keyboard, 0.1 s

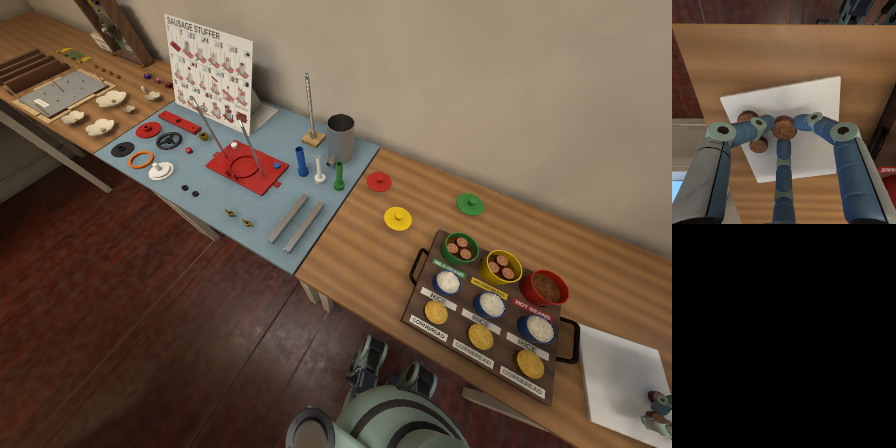R 622 555 -125, -1 100 0, -50 -1 87, 25, tips 0 -21 146, 18 10 146, -17 10 146. Base. Camera 613, 0 88 48, 100 0 0

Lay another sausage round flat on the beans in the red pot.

> a8 r12 w16 j1 x15
